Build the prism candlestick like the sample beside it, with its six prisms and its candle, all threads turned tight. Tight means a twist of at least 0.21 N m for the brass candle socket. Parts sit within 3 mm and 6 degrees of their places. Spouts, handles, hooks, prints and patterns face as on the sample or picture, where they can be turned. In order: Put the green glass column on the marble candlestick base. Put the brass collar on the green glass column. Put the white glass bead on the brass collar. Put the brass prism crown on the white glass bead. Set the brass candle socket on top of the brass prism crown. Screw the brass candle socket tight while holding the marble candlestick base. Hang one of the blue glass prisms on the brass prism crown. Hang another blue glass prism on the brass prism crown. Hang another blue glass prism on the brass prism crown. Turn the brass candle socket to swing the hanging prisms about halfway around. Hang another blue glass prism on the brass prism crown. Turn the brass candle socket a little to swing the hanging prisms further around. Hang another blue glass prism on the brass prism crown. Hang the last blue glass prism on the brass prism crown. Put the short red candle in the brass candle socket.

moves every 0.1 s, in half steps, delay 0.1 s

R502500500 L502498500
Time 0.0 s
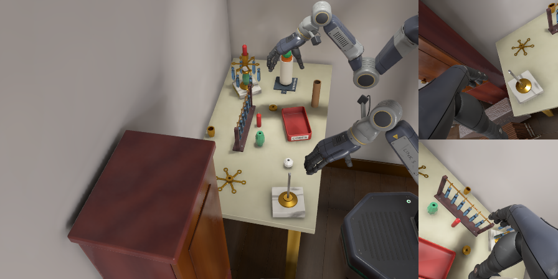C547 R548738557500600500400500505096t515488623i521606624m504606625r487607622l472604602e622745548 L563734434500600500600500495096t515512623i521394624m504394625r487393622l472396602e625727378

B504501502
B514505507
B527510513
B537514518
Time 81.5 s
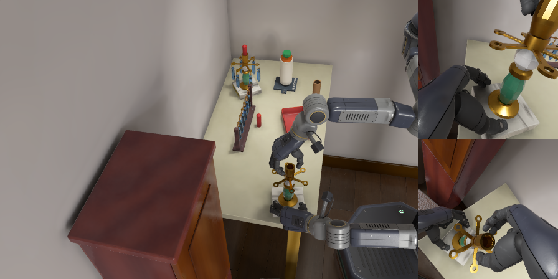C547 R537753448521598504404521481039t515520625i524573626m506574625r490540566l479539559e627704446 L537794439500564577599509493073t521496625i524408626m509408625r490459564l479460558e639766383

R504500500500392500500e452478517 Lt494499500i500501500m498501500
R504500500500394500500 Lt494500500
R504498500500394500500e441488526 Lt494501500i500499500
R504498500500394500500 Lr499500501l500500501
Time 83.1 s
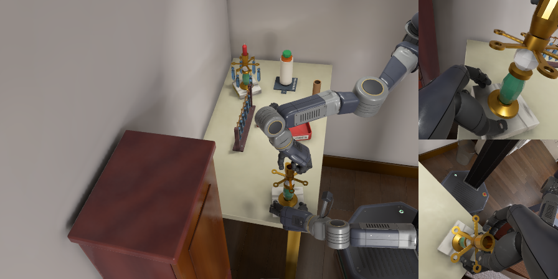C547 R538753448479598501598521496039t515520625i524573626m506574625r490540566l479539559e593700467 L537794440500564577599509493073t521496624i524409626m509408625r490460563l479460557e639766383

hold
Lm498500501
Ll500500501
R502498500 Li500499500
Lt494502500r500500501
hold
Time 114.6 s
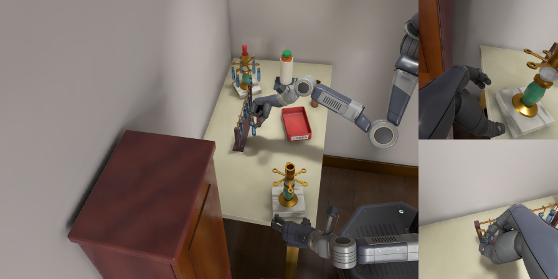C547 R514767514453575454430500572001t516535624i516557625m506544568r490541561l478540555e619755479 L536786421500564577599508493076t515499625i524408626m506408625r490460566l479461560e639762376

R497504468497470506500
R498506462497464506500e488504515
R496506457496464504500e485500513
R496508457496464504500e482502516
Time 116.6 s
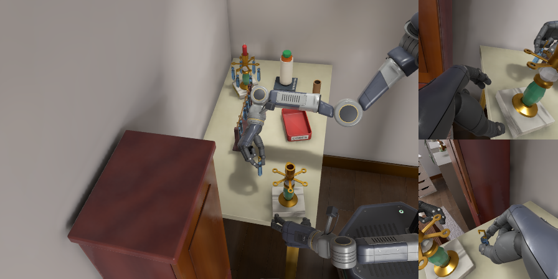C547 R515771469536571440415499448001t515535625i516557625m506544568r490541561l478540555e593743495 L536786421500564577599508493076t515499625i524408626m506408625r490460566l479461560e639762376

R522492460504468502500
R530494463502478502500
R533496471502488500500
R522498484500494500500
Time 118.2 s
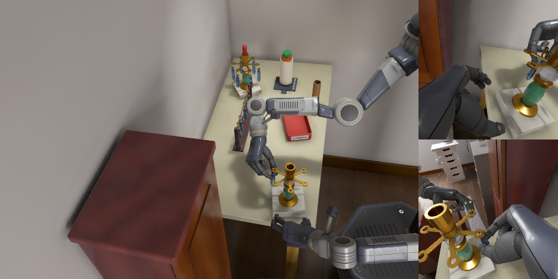C547 R524772457550573453432500427001t515535625i516557625m506544568r490541561l478540555e591739492 L536786421500564577599508493076t515499625i524408626m506408625r490460566l479461560e639762376

R504504502
R504502502
hold
hold
Rt500504499i500496499
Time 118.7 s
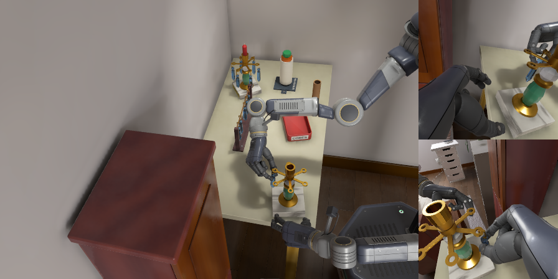C547 R525773457550573453432500427001t515535625i516557625m506544568r490541561l478540555e591739492 L536786421500564577599508493076t515499625i524408626m506408625r490460566l479461560e639762376

Rt500501500i500499500
Rt500499500i500501500
Rt500498500i500502500
Rt500497500i500503500
Rt500495500i499505500
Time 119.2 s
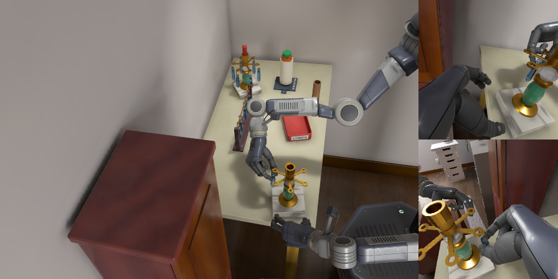C547 R524773457550573453432500427003t515534625i516559626m506544568r490541561l478540555e591739492 L536786421500564577599508493076t515499625i524408626m506408625r490460566l479461560e639762376

Rm500500502r500500502l500500502
Rl501499503
Rm500500502r500500503
Rm500500502l500499502
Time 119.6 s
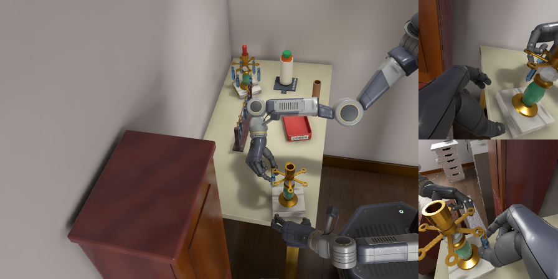C547 R524773457550573453432500427010t515529625i515563626m507544570r490541562l479540558e591739492 L536786421500564577599508493076t515499625i524408626m506408625r490460566l479461560e639762376

Rm500500502r500500502
Rt500501500m500500502r500500502l500500501
Rm500500502
Rr500499501
Rm500500502
R500498504
R486492517
R474484536
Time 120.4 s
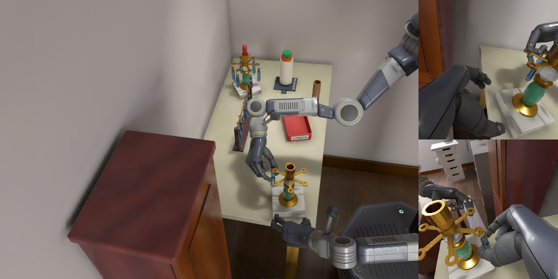C547 R524773457550573453432500427009t515530625i515564626m507544574r490540566l479539559e591739493 L536786421500564577599508493076t515499625i524408626m506408625r490460566l479461560e639762376

R491468555
R517452570500500498500
R539444574500504498500
R553444572498506498500
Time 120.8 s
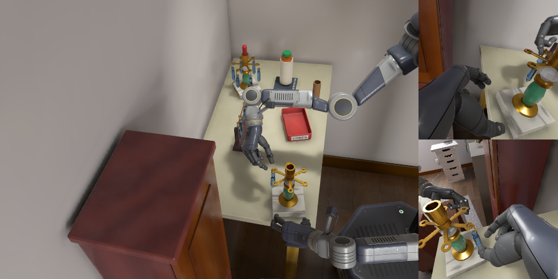C547 R522767469550573453432500427009t515530625i515564626m507544574r490540566l479539559e588737497 L536786421500564577599508493076t515499625i524408626m506408625r490460566l479461560e639762376

R552454561498510496500
R543462552498512496500e513524509
R537466550496512496500e519544548
R539468552494520495500e533562574
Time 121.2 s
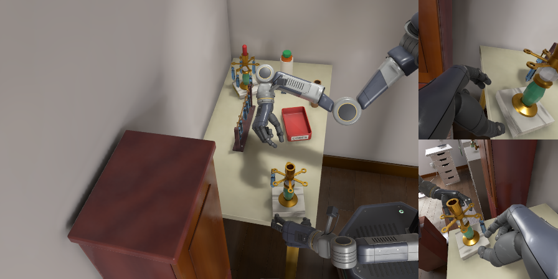C547 R532756482547572449426501433009t515530625i515564626m507544574r490540566l479539559e592743497 L536786421500564577599508493076t515499625i524408626m506408625r490460566l479461560e639762376

R547472557495530493500e546562567
R543478550492534495500e549552549
R534486538492534497500e549544535
R525494529492536495500e550540525
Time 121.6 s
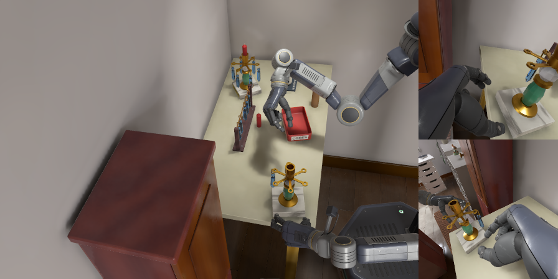C547 R540751492539569439415501447009t515530625i515564626m507544574r490540566l479539559e601756510 L536786421500564577599508492076t515499625i524408626m506408625r490460566l479461560e639762376

R520500524492536497500e549534511
R516502522494536499500
R514504519494536499500
R514506517494536499500
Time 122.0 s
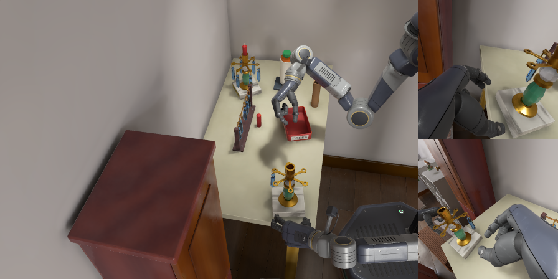C547 R544750498519564426403501476009t515530625i515564626m507544574r490540566l479539559e613764513 L536786421500564577599508493076t515499625i524408626m506408625r490460566l479461560e639762376

R513506515494536499500
R509506515494536499500
R507508513496536502500
R507510513496538502500
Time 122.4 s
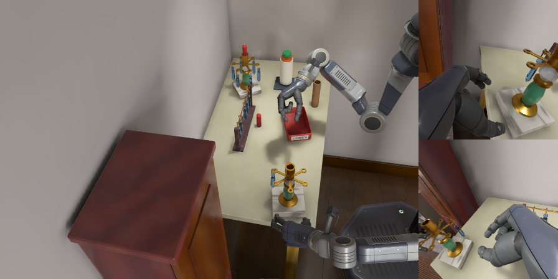C547 R546751502497561421400501504009t515530625i515564626m507544574r490540566l479539559e625769512 L536786421500564577599508493076t515499625i524408626m506408625r490460566l479461560e639762376

R507510511496538502500
R505508513496536502500
R505508513496536502500
R503508512496538502500
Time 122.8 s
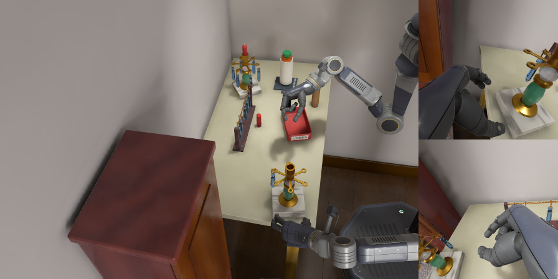C547 R546753505474558423405500532009t515530625i515564626m507544574r490540566l479539559e641772513 L536786421500564577599508493076t515499625i524408626m506408625r490460566l479461560e639762376

R503506512498538504500
R501506514498536504500
R501506514498536502500
R498508516498538502500
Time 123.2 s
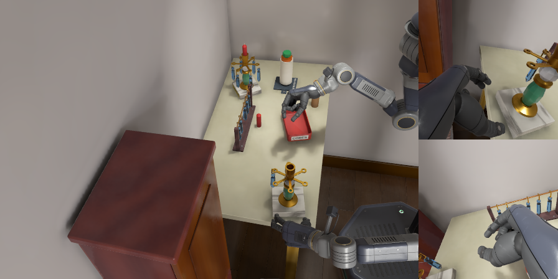C547 R545754507454556431417499555009t515530625i515564626m507544574r490540566l479539559e655773517 L536786421500564577599508493076t515499625i524408626m506408625r490460566l479461560e639762376

R494508516498538504500
R492508517498538502500
R492508519498538502500
R488510519500538502500
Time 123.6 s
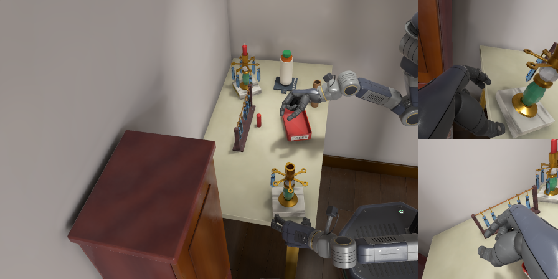C547 R543756512434554448438499579009t515530625i515564626m507544574r490540566l479539559e660772521 L536786421500564577599508493076t515499625i524408626m506408625r490460566l479461560e639762376

R484512521500538502500
R478514522500538502500
R473516526500538500500
R467518527500538500500
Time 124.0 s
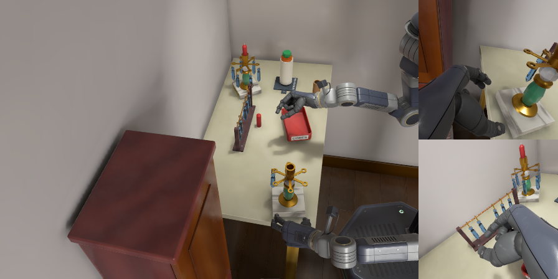C547 R538759517421553469463499593009t515530625i515564626m507544574r490540566l479539559e656773520 L536786421500564577599508493076t515499625i524408626m506408625r490460566l479461560e639762376

R461524526500538500500
R451530529500538500500
R439538532498538500500
R430544533498532498500
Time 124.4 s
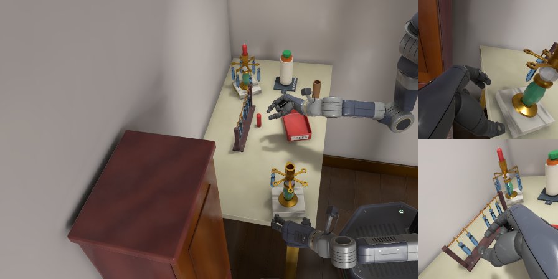C547 R529765524416553494492499600009t515530625i515564626m507544574r490540566l479539559e644773514 L536786421500564577599508493076t515499625i524408626m506408625r490460566l479461560e639762376

R427548529498526498500
R438542522498518498500
R454532514
R475518508500502500500
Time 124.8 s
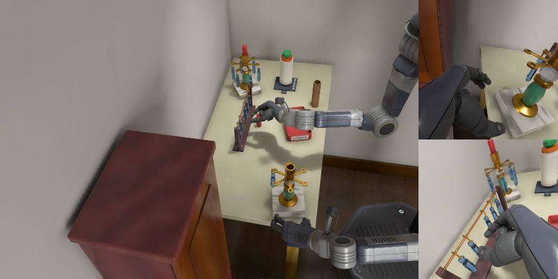C547 R513775530417554510512500599009t515530625i515564626m507544574r490540566l479539559e627769506 L536786421500564577599508493076t515499625i524408626m506408625r490460566l479461560e639762376

hold
hold
R502500500
hold
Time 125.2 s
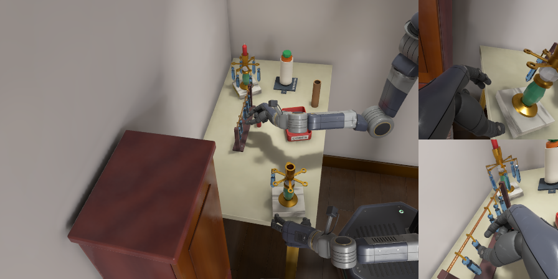C547 R510777531417554511513500599009t515530625i515564626m507544574r490540566l479539559e624768506 L536786421500564577599508493076t515499625i524408626m506408625r490460566l479461560e639762376

hold
R496502502
R490506501
R484510502
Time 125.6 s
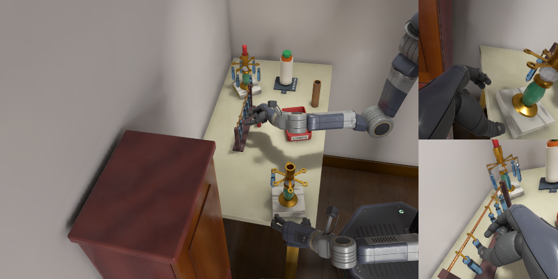C547 R509778531417554511513500599009t515530625i515564626m507544574r490540566l479539559e624768506 L536786421500564577599508493076t515499625i524408626m506408625r490460566l479461560e639762376

R478514504
R478514504
R483512504
R492506503
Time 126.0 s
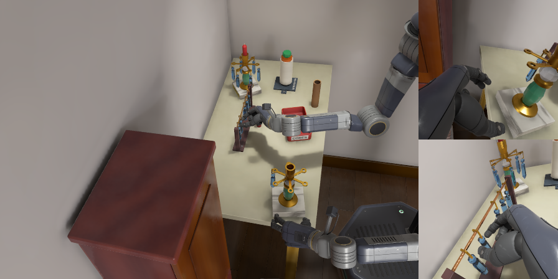C547 R504781532417555511513500599009t515530625i515564626m507544574r490540566l479539559e620766505 L536786421500564577599508493076t515499625i524408626m506408625r490460566l479461560e639762376

hold
hold
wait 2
Rt500506500i501494500
hold
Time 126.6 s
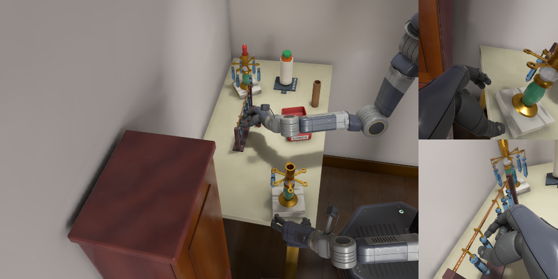C547 R503782532417554511513500599008t515530625i515563626m507544574r490540566l479539559e619766505 L536786421500564577599508493076t515499625i524408626m506408625r490460566l479461560e639762376

Rt500506500i501494500
Ri501495500
Rt500505498i501495498m500500499
Rm500500497r500500498l500500498
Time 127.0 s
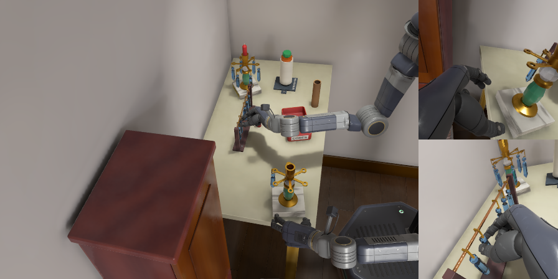C547 R503782532417554511513500599001t515535625i516558626m507544574r490540566l479539559e619766505 L536786421500564577599508493076t515499625i524408626m506408625r490460566l479461560e639762376

Rt500507498i500494498r500500497
Rm500500497l501500497
Rm500500497r500501498
Rm500500497r499501498l500501498
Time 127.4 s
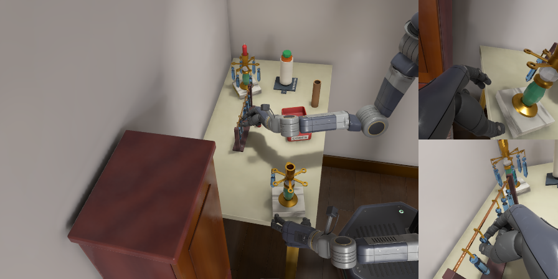C547 R503782532417554511513500599000t515536625i516557626m507544571r491540563l479539557e619766505 L536786421500564577599508493076t515499625i524408626m506408625r490460566l479461560e639762376

hold
R500498502
R500492502
R502488500
R502484500
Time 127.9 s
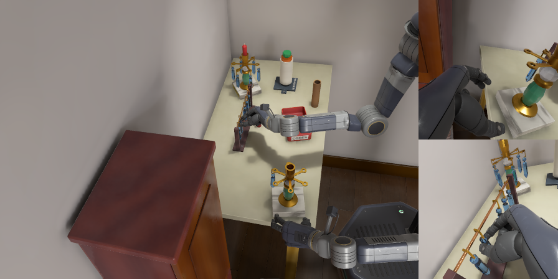C547 R503781532417555511513500599000t515536625i516557626m507544569r490541561l478540555e619766505 L536786421500564577599508493076t515499625i524408626m506408625r490460566l479461560e639762376

R504486500
R506492501
R512496499
R522498496
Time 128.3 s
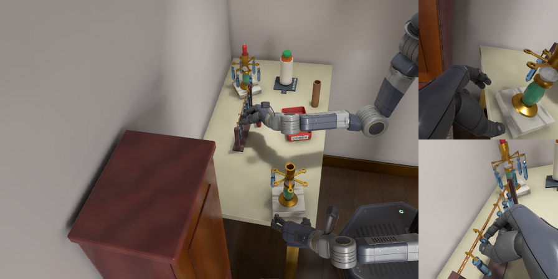C547 R503779532417554511513500599000t515536625i516557626m507544569r490541561l478540555e619766505 L536786421500564577599508493076t515499625i524408626m506408625r490460566l479461560e639762376

R531496493500498500500
R539488494500492500500
R542484498498484502500
R537484508498474502500
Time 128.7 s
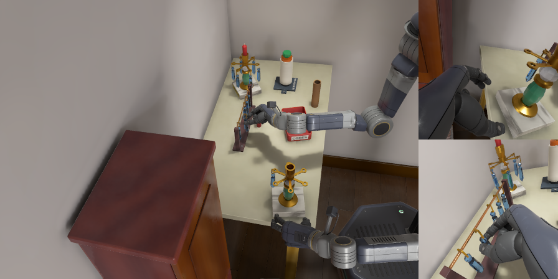C547 R508778530417555510511500599000t515536625i516557626m507544569r490541561l478540555e625768506 L536786421500564577599508493076t515499625i524408626m506408625r490460566l479461560e639762376

R533484513498466502500
R526484517498464502500
R521484516498464502500
R519486514498462500500
